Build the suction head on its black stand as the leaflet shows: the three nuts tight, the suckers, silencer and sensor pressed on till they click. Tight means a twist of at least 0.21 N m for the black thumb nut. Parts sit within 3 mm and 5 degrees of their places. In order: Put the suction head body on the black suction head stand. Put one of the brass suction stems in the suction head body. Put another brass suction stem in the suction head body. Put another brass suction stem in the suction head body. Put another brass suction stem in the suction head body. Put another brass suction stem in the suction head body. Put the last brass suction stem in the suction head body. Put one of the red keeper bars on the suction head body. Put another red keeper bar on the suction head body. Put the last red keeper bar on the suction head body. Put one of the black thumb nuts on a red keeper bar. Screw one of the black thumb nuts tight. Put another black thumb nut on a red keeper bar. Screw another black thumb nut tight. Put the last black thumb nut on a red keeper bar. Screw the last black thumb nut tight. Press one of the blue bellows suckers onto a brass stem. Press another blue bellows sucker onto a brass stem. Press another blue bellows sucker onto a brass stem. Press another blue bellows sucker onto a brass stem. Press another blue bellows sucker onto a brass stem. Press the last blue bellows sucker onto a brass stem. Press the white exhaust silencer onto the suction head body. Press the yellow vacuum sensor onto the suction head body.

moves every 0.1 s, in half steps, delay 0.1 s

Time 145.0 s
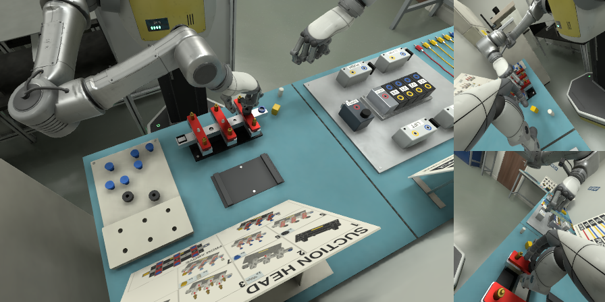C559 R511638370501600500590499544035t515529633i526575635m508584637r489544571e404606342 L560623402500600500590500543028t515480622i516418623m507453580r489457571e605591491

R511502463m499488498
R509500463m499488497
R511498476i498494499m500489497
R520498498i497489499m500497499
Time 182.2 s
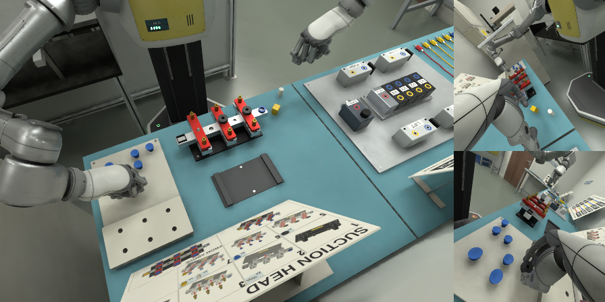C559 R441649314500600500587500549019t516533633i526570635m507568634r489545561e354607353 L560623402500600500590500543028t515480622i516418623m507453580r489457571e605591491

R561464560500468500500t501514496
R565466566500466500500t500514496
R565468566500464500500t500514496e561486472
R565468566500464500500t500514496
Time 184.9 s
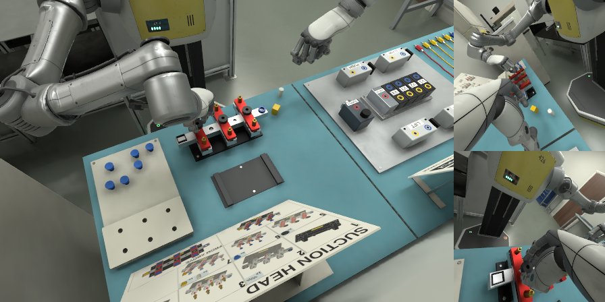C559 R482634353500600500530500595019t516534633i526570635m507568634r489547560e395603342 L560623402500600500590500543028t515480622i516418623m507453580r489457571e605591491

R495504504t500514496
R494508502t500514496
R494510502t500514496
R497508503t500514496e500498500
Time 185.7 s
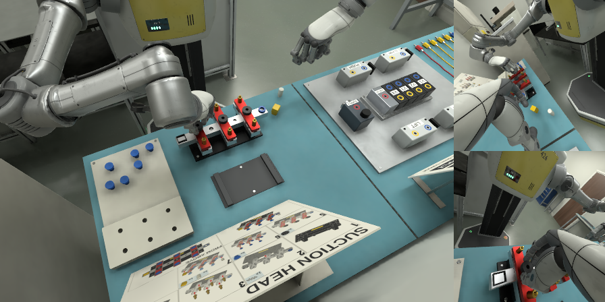C559 R482637354500600500530500595019t516533634i525569635m507568634r489547560e395604342 L560623402500600500590500543028t515480622i516418623m507453580r489457571e605591491

R496502501t500515496
Rt500515496
Rt500515496
Rt500515496
R496502501500508500500t499515496
R496504501500546500500t499515496
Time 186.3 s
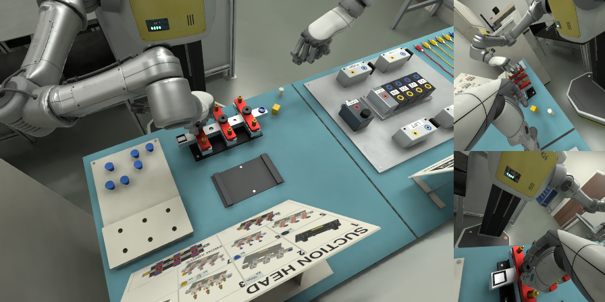C559 R482637354500600500531500595019t516533634i525569635m507568635r489547560e394604342 L560623402500600500590500543028t515480622i516418623m507453580r489457571e605591491

R496504501500586500500t499515496
R494502502499606498500t499515495
R494502502499604498500t499515495
R497498503501566497500t499515495
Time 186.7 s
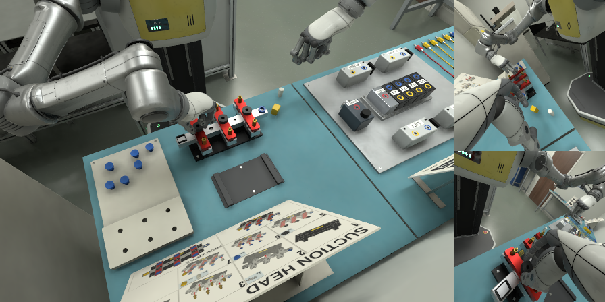C559 R482637353499600500580501559019t516533634i526569635m507568635r489547560e378605344 L560623402500600500590500543028t515480622i516418623m507453580r489457571e605591491

R497492503t499514496
R497494503499504498500t499515495
Rt499515495m500494497
R497494503t499515495
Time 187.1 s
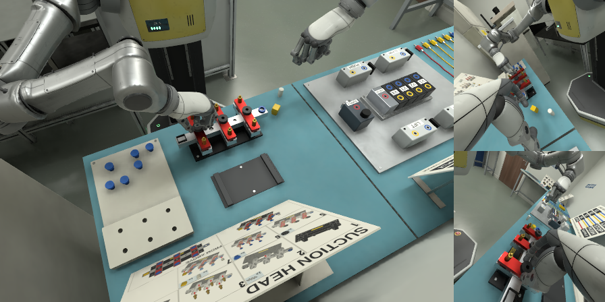C559 R482637354500600500590500543019t516533634i526569635m507568635r489547560e375605345 L560623401500600500590500543028t515480622i516418623m507453580r489457571e605591491

Rt499515495
Rt499511497i499494498m500495498
Rt500504499i500498499m500498499
Rt500499500i500501500m500501500
hold
Rt500499500i500501500m500501500
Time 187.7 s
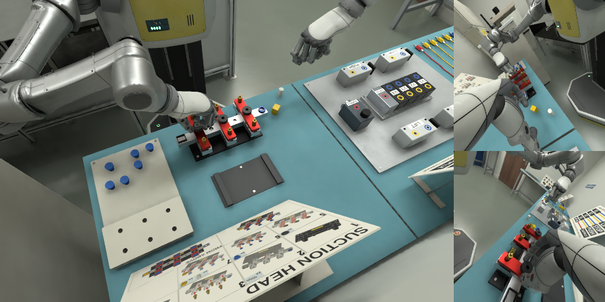C559 R482637354500600500590500543023t515531634i526571635m507570635r489547560e375605345 L560623402500600500590500543028t515480622i516418623m507453580r489457571e605591491

Ri500501500m500501500
Rt500498500i500503500m500503500
Rt499495500i500504500m500506500r500499503
Rr500497506
Rm500503500r500497507
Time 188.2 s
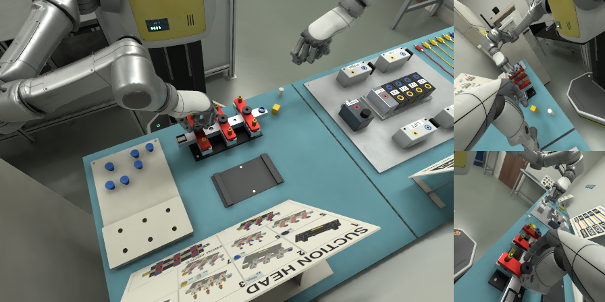C559 R482636354500600500590500543032t515527634i526575635m507575635r489545563e375605345 L560623402500600500590500543028t515480622i516418623m507453580r489457571e605591491

R497500503r500498507
R490502516
R483504526r500500503
R472502517500502500500
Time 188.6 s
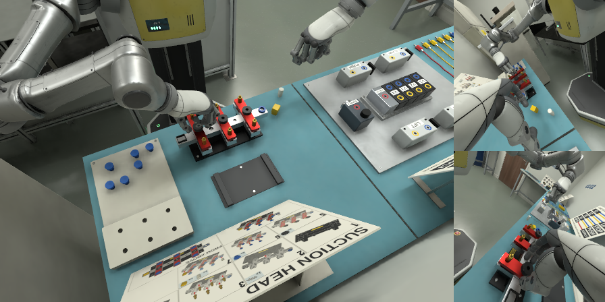C559 R480637356500600500590500543034t515526634i526575635m507576635r489543570e373606345 L560623402500600500590500543028t515480622i516418623m507453580r489457571e605591491

R465500501r500500501
R479498488
R497500478m499495499
R509500468m499491498
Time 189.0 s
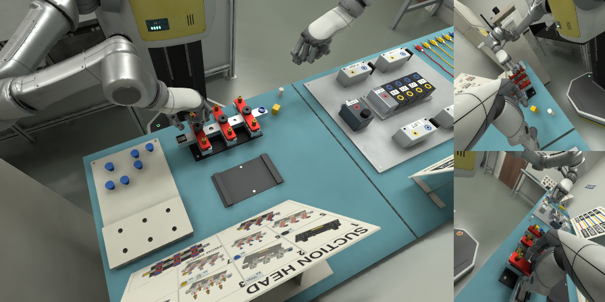C559 R477637356500600500591500542037t515526634i526575635m508583637r489543571e370606346 L560623402500600500590500543028t515480622i516418623m507453580r489457571e605591491

R511500463m498488497
R508500466m498486497
R510500472i498494499m499487496
R532500496i497489499m500492498
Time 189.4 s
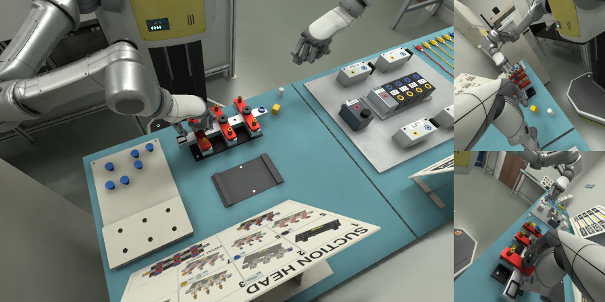C559 R480637349500600500591500542036t514526634i528584636m506571634r489543571e374605345 L560623402500600500590500543028t515480622i516418623m507453580r489457571e605591491

R553500523i497487498m500502500
R538500534m500505502
R504498532i500501500m500506502
R482498531i501503501
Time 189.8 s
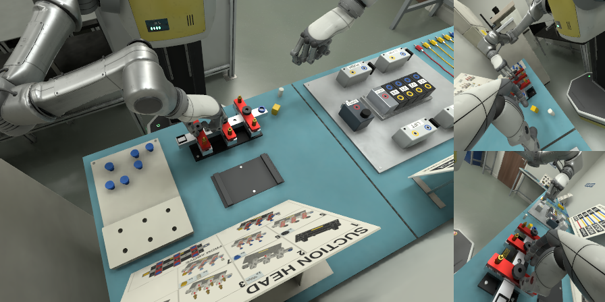C559 R487637353499600500591501542035t514521634i525572634m506573635r489543571e380606344 L560623401500600500590500543028t515480622i516418623m507453580r489457571e605591491

R480500536t501507500i501503501
R486498536t502511499
R486498530t502512499i500501500
R463500503t502513498
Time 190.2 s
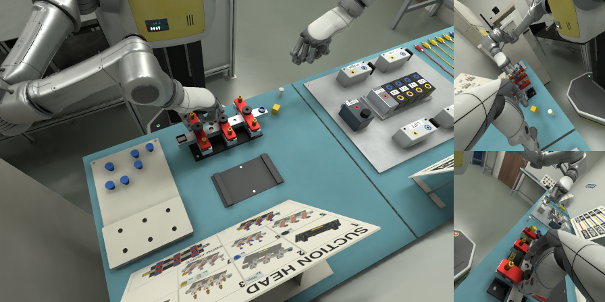C559 R484637360500600499591500542037t514523635i526575636m506575635r489543571e377606345 L560623402500600500590500543028t515480622i516418623m507453580r489457571e605591491

R443500478
R457500470t500501500
R488498470t499496501
R509500468t499495501m500492498e511490494
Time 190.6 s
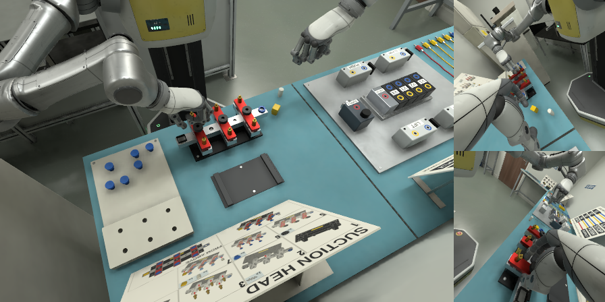C559 R477637355501600500590500543035t515529634i525576635m508585637r489543571e370606346 L560623402500600500590500543028t515480622i516418623m507453580r489457571e605591491

R514502464m499488497e519494494
R510500465m499486497e517496495
R510500472i499495499m499488497
R530500497i498490499m500492498
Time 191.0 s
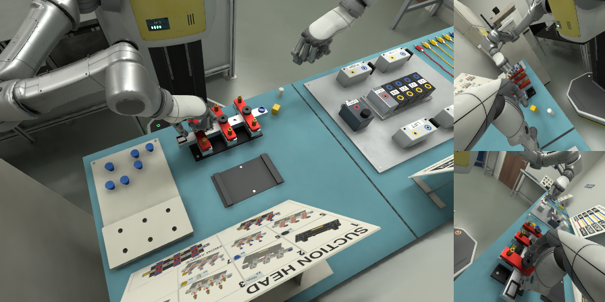C559 R480637349500600501591500542036t515526634i527584636m507572634r489543571e374605345 L560623402500600500590500543028t515480622i516418623m507453580r489457571e605591491

R552500524i498488499m500501501
R536498535i499494499m500505501
R504498532i500501500
R485498532
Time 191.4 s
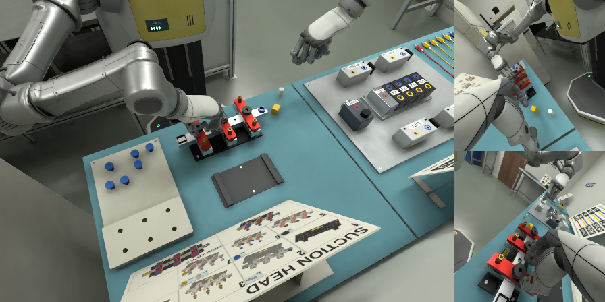C559 R487638353499600500591501542038t513520635i525573635m506574635r489543571e380605344 L560623401500600500590500543028t515480622i516418623m507453580r489457571e605591491

R482498535t501507499
R486498536t502511498i500501500
R486498530t502512498
R463500503t502513498
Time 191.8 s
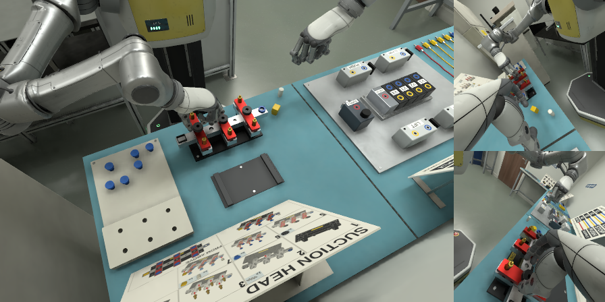C559 R484637360500600499591501542036t514523634i525575635m506575635r489543571e377606345 L560623402500600500590500543028t515480622i516418623m507453580r489457571e605591491

R443500478t502510499
R457500470t500501500
R488498470t499496501
R509500468t499495501m500492499
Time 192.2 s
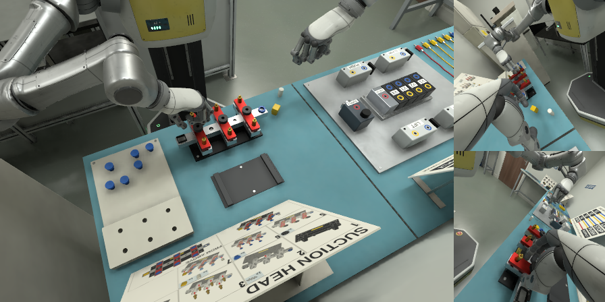C559 R477637356500600500591500542033t515531633i525575635m508584636r489543571e370605346 L560623402500600500590500543028t515480622i516418623m507453580r489457571e605591492

R514500464m499488498
R510500465m499486497
R510500472t500499500m499487497
R530500497i498491499m499492498
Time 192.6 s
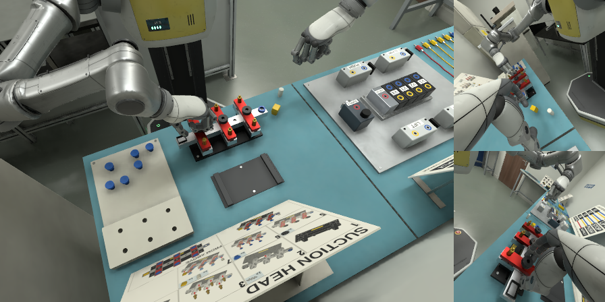C559 R480637350500600501591500542036t515527634i527584636m507574635r489543571e374605345 L560623402500600500590500543028t515480622i516418623m507453580r489457571e605591491

R552500524i498489499m500501501
R536500535m500505501
R504498532i500500501
R485498532i500502500
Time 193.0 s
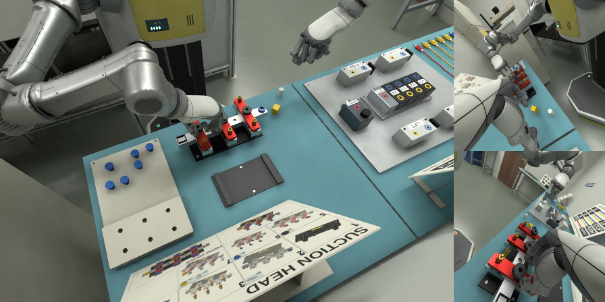C559 R487638353499600500591501542036t514522634i525573635m507574635r489543571e380606344 L560623401500600500590500543028t515480622i516418623m507453580r489457571e605591491

R482498535t501507499
R486498536t502511499
R486498530t502512499
R463500503t502513499
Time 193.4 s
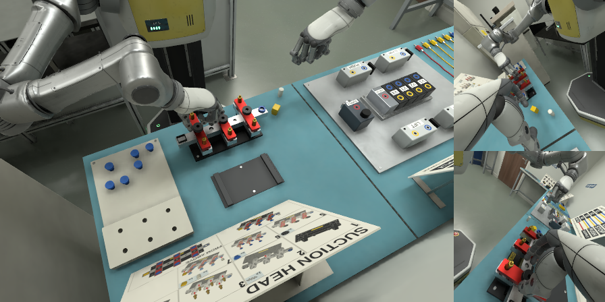C559 R484638359500600499591500542038t514520635i525575635m507575635r489543571e377606345 L559623402500600500590500543028t515480622i516418623m507453580r489457571e605591491

R443500478t502510499
R457500470t500501500
R489498472t499496500
R509500468
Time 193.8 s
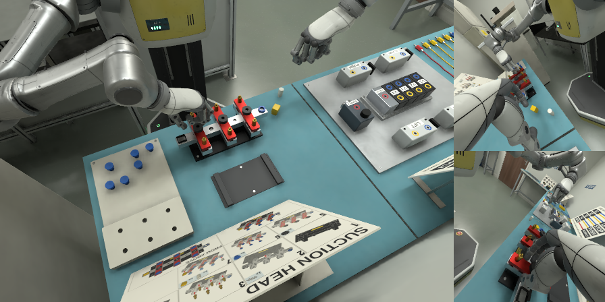C559 R477638356501600500591500542033t515530634i525575635m508584636r489543571e370606346 L560623402500600500590500543028t515480622i516418623m507453580r489457571e605591492

R513502462t499496500m499489498
R509500463m499487497
R510500472m499488497
R531500499i498490499m500492498
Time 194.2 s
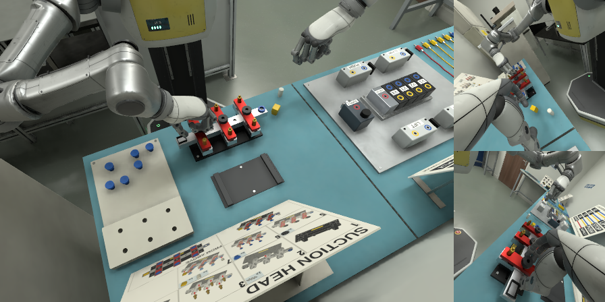C559 R480638349500600501591500542037t515526634i527584636m507574635r489543571e374606345 L560623402500600500590500543028t515480622i516418623m507453580r489457571e605591491

R552500524i498488499m500501501
R536498535i500494499m500505501e533494492
R504498532i501500500m500505501e504496499
R485498532t500503500i501503500
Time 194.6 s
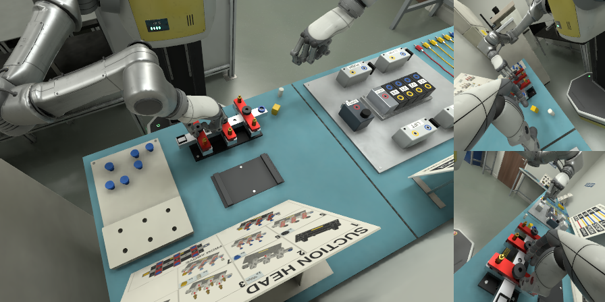C559 R487638353499600500591501542038t513520634i525572635m506575635r489543571e380605344 L560623401500600500590500543028t515480622i516418623m507453580r489457571e605591491

R480498536t501507500
R486498536t502511499
R486500530t502512499
R464500505t502512498
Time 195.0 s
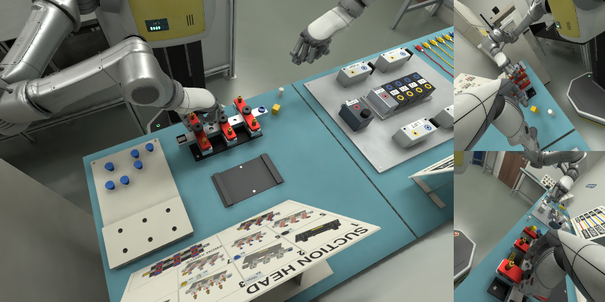C559 R484638360500600500591500542036t514523635i526575635m507575635r489543571e377606345 L560623402500600500590500543028t515480622i516418623m507453580r489457571e605591491

R443500478t502510499
R456498468t500501500
R488498470t499496500
R509500468t499495501
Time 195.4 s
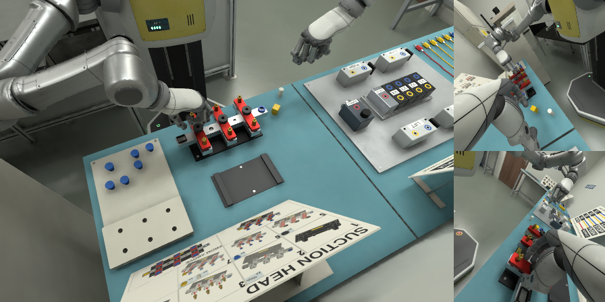C559 R477638355500600500590500543035t515529634i526575635m508585637r489543571e370605346 L560623402500600500590500543028t515480622i516418623m507453580r489457571e605591492

R514502464m498488498
R510502465m499487497
R505500469i498495500m499488498
R500500479i497490499m500493498
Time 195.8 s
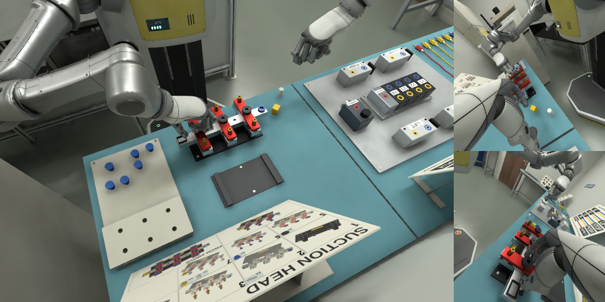C559 R480638349500600501591500542037t514526635i528585636m507572634r489543571e373605345 L560623402500600500590500543028t515480622i516418623m507453580r489457571e605591491

Ri497486499m500501501
Ri498485498m500504501
Ri498484498m500505501
R497500503i499483497
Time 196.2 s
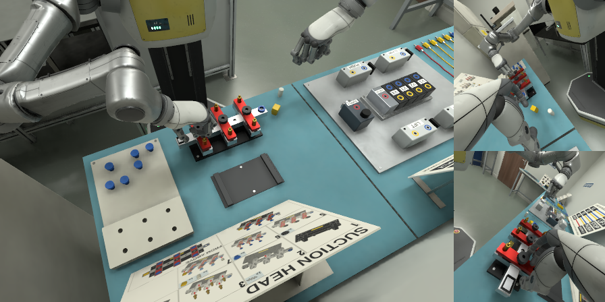C559 R481638348500600500591500542036t514526635i525583636m506574635r489543571e373605345 L560623402500600500590500543028t515480622i516418623m507453580r489457571e605591491

R522500516i499482497
R548500531i499482496
R537500537
R506498534i501502500
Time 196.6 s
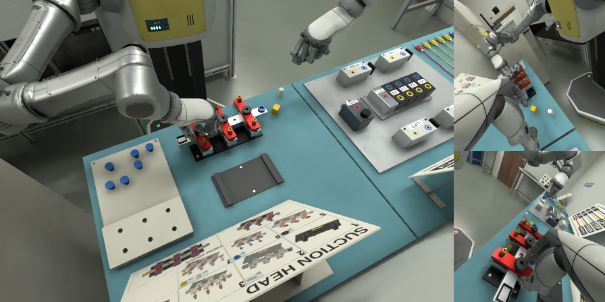C559 R487638352499600500591501542030t514524635i524564633m507576635r489543571e380606344 L560623401500600500590500543028t515480622i516418623m507453580r489457571e605591491

R487498531i501509502
R482498535t501506499i501510503
R487498538t502510498
R487498533t502511498i501503501
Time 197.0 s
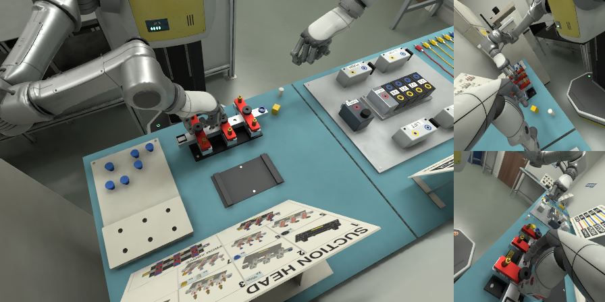C559 R484638357500600499591501542040t513518635i525573635m507576635r489543571e377606344 L559623401500600500590500543028t515480622i516418623m507453580r489457571e605591491

R466498506t502512498
R443500478t502509499i500501500
R454500468t500501500
R487500471t499496501
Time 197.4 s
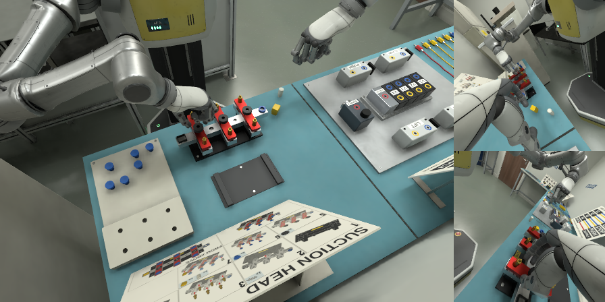C559 R477638357500600500591500542031t515531633i526575636m507580636r489543571e369606347 L560623402500600500590500543028t515480622i516418623m507453580r489457571e605591491

R509500468m500492499
R514502464m499488498
R510502465m498486497
R509500470i499495499m499487497
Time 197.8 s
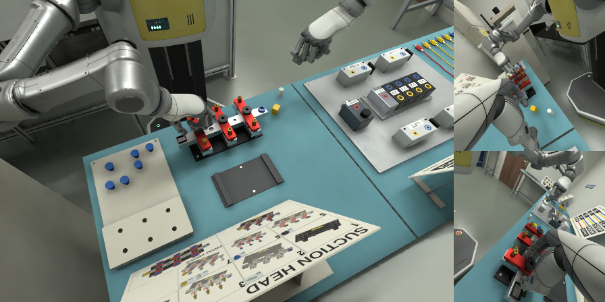C559 R480638350500600500591500543038t515526634i527583636m507577636r489543571e372606346 L560623402500600500590500543028t515480622i516418623m507453580r489457571e605591491

R530500495i498490499m499491498
R552500524i498488498m500501500
R539498536m500505501e539498492
R506498532i500501500e506496498
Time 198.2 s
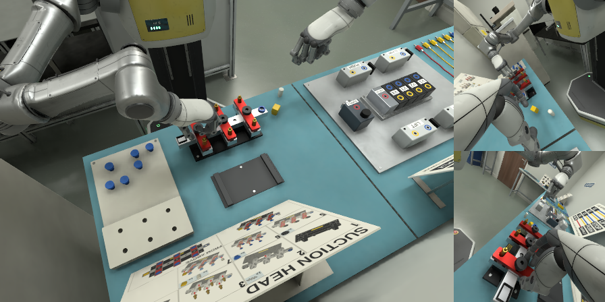C559 R487638352499600500591501542033t514523635i525573635m506572634r489543571e380606344 L560623401500600500590500543028t515480622i516418623m507453580r489457571e605591491

R484498530
R482498535t501506499
R487498538t502509499
R487498533t502512498
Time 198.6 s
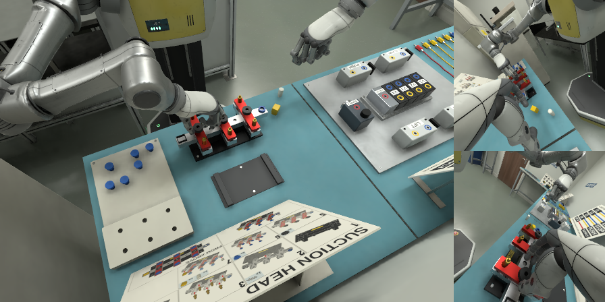C559 R484638358500600500591500542040t513519635i525575635m506575635r489543571e377606344 L559623401500600500590500543028t515480622i516418623m507453580r489457571e605591491

R466498506t502512498
R443500478t502510499
R454500468t500501500
R487500471t499496501
